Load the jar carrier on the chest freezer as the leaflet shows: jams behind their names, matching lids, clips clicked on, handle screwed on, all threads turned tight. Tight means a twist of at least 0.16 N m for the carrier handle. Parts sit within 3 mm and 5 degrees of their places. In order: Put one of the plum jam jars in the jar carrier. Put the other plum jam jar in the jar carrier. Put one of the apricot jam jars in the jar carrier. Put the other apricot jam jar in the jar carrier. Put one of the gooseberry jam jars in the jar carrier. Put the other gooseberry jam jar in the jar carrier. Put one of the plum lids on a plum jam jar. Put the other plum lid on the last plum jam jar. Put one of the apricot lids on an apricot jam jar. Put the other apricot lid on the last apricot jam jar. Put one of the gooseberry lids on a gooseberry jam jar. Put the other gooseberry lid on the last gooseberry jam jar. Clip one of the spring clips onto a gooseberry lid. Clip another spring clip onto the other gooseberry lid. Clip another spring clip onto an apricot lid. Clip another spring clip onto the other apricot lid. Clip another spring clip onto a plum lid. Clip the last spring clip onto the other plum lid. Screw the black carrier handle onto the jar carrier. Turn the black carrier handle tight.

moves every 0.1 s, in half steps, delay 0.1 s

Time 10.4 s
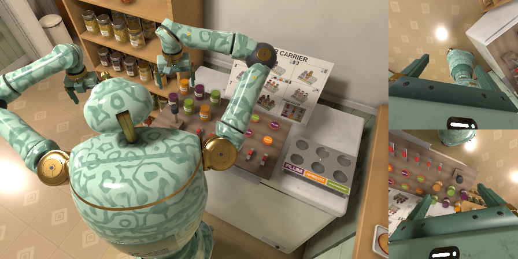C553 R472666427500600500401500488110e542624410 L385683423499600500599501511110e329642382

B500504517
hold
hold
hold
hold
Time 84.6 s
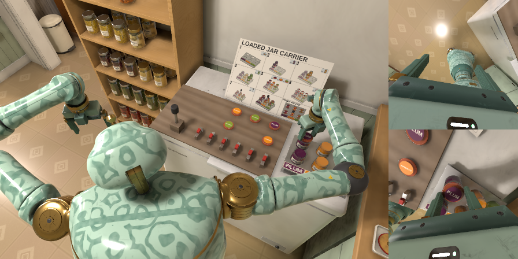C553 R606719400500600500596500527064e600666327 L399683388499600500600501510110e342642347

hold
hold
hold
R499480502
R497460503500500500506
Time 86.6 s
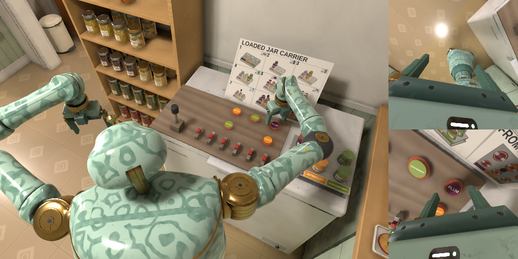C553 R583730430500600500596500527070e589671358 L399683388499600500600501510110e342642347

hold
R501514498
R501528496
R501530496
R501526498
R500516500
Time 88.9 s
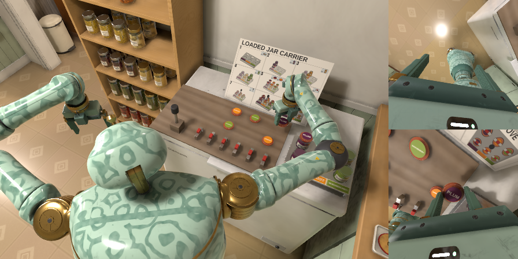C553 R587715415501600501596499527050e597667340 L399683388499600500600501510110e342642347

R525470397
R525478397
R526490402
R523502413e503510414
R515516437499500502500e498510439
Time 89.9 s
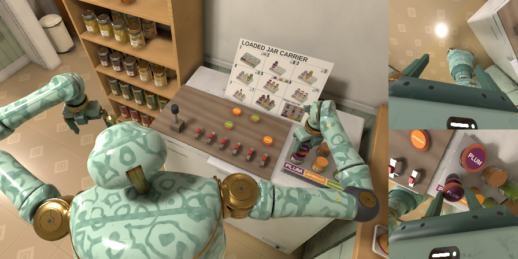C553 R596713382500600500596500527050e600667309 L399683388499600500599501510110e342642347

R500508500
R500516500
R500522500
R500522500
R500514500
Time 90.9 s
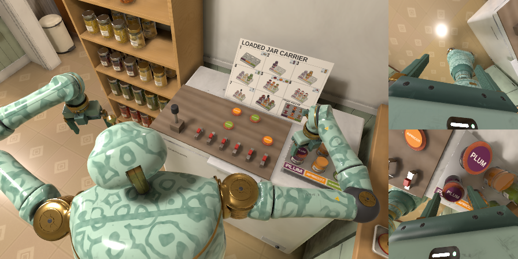C553 R597719382500600500596500527064e600668309 L399683388499600500600501510110e342642347

hold
R499476502
R496452505500500500506
R483436520
R470430540
R454450563
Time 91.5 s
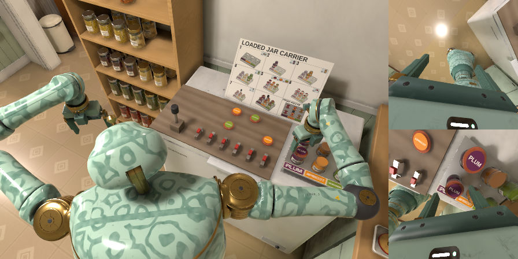C553 R595710384500600500596500527070e601666312 L399683388499600500599501510110e342642347

R440476580
R434502586
R434520586
R433532585e478502590
R434536583
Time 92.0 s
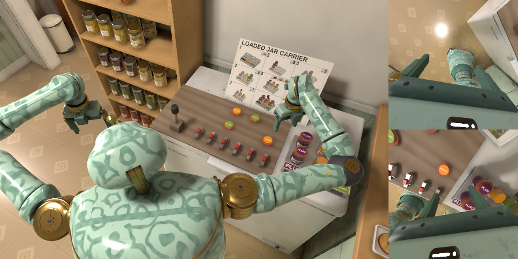C553 R579705404500600500596500527070e598666336 L399683388499600500599501510110e342642347

R436538584
R437542583
R437540583
R437540583
R437540583
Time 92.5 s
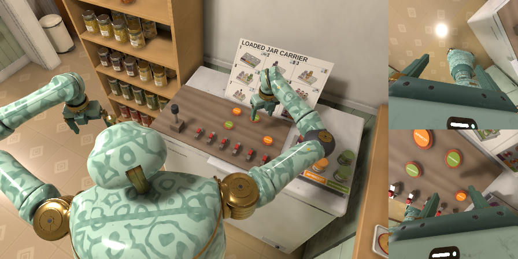C553 R559717430500600499596501527070e584669365 L399683388499600500600501510110e342642347

R438542581
R442540577504500498500
R448538569
R462532552
R476524535
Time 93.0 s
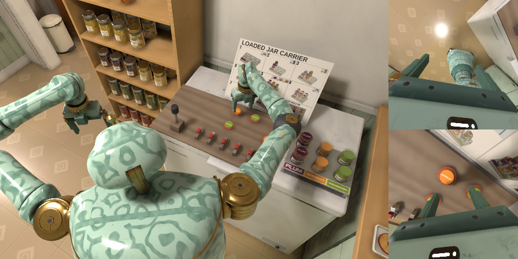C553 R544728449500600499596500527070e565674381 L399683388499600500599501510110e342642347

R490512518
hold
hold
hold
hold
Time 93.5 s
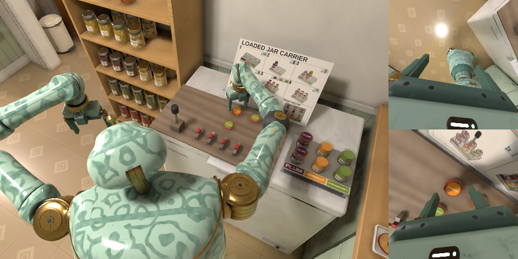C553 R541730453500600500596500527070e563675383 L399683388499600500600501510110e342642347

R500514497
R498530496
R500532497
R501524498
R501514498
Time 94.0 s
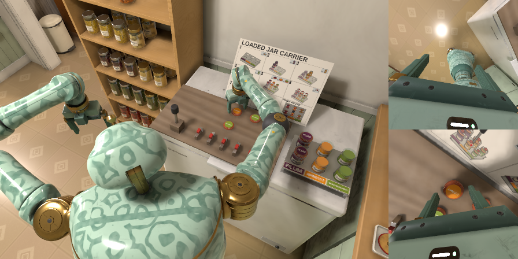C553 R541736452500600500596500527070e562678383 L399683388499600500599501510110e342642347

R500506500
hold
hold
R500500497500500500468
hold
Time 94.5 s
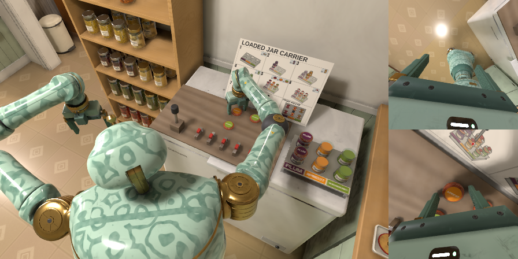C553 R541737452500600500596500527070e562679383 L399683388499600500599501510110e342642347

hold
R500498500
hold
hold
R504478495
R513458487
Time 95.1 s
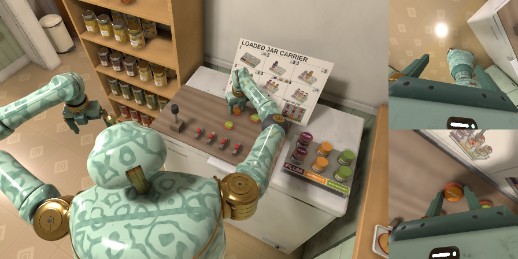C553 R541738452500600500596500527050e562679383 L399683388499600500600501510110e342642347

R536448472
R558448455
R574452442
R582460435
R584464432
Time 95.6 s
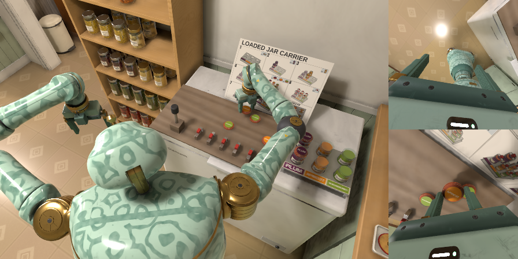C553 R555724442500600501596499527050e579671370 L399683388499600500600501510110e342642347

R586468433
R586472433
R587472432
R586472431497500500500
R586472433
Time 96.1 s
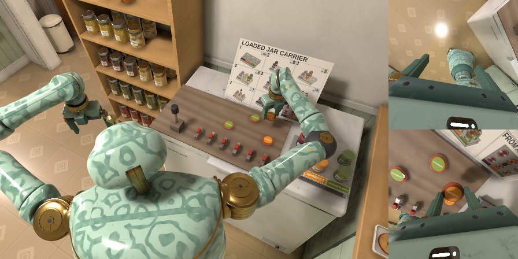C553 R578716424500600501596500527050e593667351 L399683388499600500600501510110e342642347

R587474432
R587474432
R586474433
R587476435
R589480433
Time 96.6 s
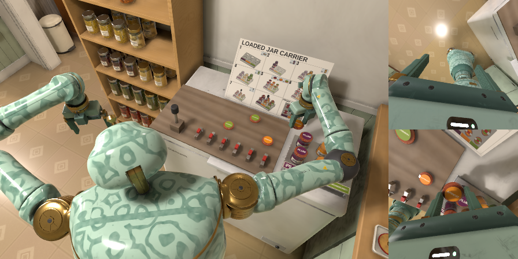C553 R602709406500600501596500527050e599666333 L399683388499600500600501510110e342642347

R586488433
R581500437
R570514446
R548524464
R524530481
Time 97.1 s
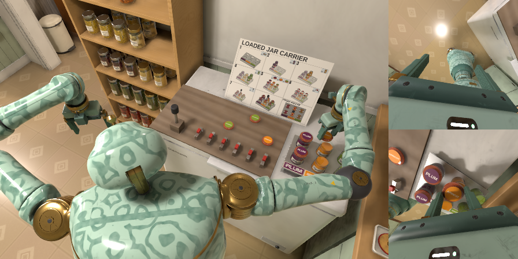C553 R623709390500600500596500527050e600666322 L399683388499600500600501510110e342642347

R508520494
hold
R498498499
hold
R498500499
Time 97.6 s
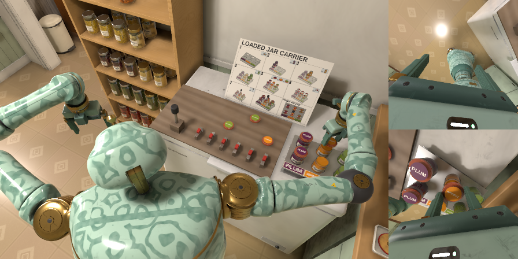C553 R625713389500600500596500527050e601666321 L399683388499600500599501510110e342642347

R498508499
R497516497
R497520497
R497522497
R500516497
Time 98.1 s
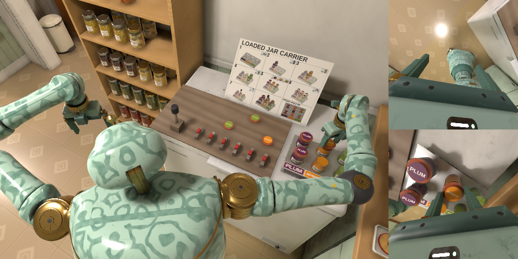C553 R625717389500600500596500527050e601666320 L399683388499600500600501510110e342642347

R501508498500500500514
hold
R500500500
hold
hold
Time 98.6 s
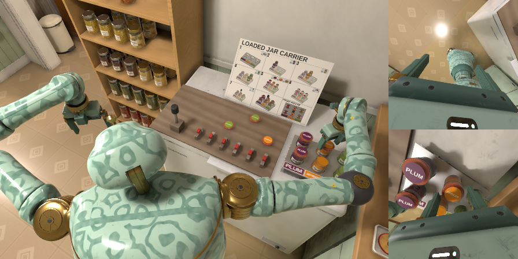C553 R625719389500600500596500527064e601666320 L399683388499600500600501510110e342642347

hold
R497478500
R493456502500500500506
R474438510
R452434517
R427454526
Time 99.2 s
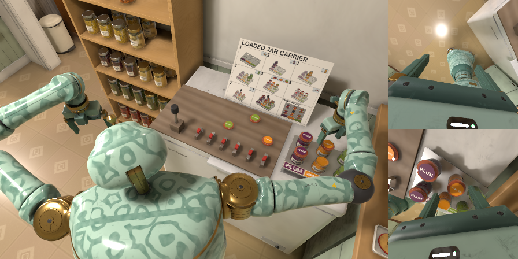C553 R621708390500600500596500527070e601665321 L399683388499600500599501510110e342642347

R408482533
R403506536
R401522538
R401534535
R405540533
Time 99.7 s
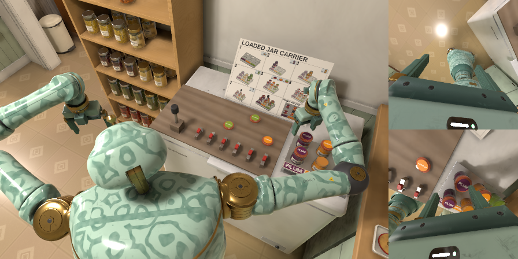C553 R594709400501600500596499527070e600666329 L399683388499600500599501510110e342642347

R411548533
R415556531
R430564525
R446566518e493508531
R467558509e496504515
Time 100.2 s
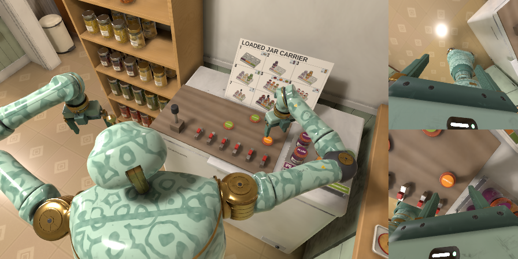C553 R573724408501600499596499527070e597668340 L399683388499600500600501510110e342642347

R485542506503500503500
R494524501
hold
hold
hold
R503514500
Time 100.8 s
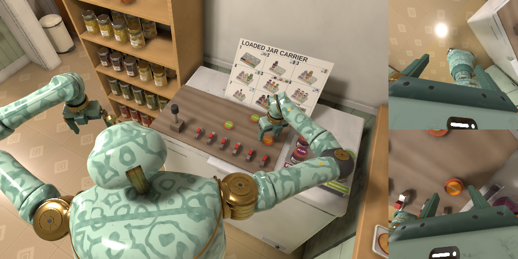C553 R571730409500600501596500527070e597669340 L399683388499600500600501510110e342642347

R504530501
R502532501
R500524500500500500500
R498514499
R498508499
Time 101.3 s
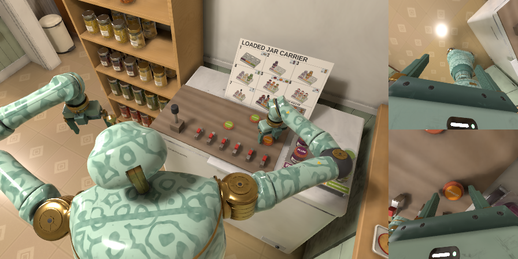C553 R572737409500600500596500527070e596670341 L399683388499600500600501510110e342642347

hold
hold
R501498498500500500468
hold
hold
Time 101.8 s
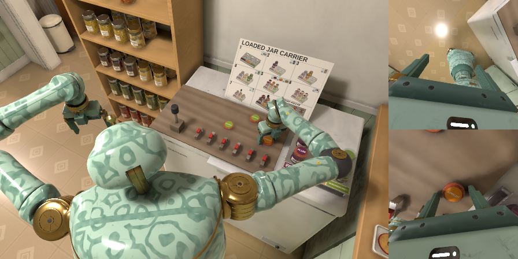C553 R572738409500600500596500528055e596671341 L399683388499600500600501510110e342642347

hold
R500498500
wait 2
R501478498
R503454497
R508432491
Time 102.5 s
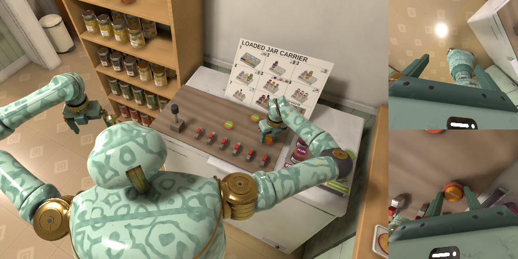C553 R572734409500600500596500527050e597670341 L399683388499600500600501510110e342642347

R516418484
R534416471
R548422457
R561440444
R571458436498500499500
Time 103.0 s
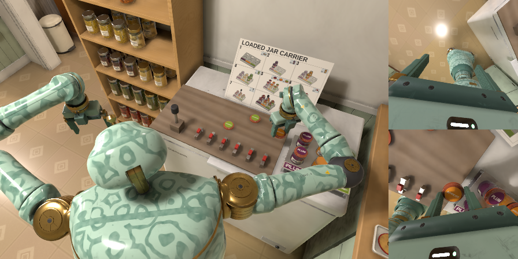C553 R580714401500600501596500527050e599667333 L399683388499600500600501510110e342642347

R577476431
R580488431e504504429
R581494430e500506428
R578500430e496502432
R573506433e494498438
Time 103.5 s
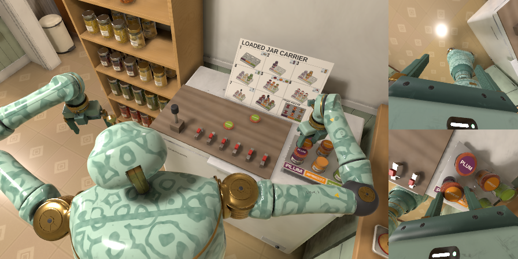C553 R604709381500600501596500528050e600666309 L399683388499600500600501510110e342642347

R565510442e494498454
R547516458
R530518473
R513512487
R503504497
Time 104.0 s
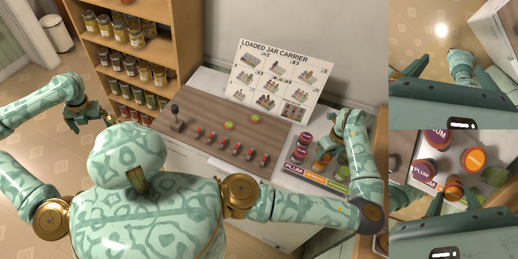C553 R615713371500600500596500528050e599666301 L399683388499600500600501510110e342642347

hold
hold
R501508498
R502516501
R502522501
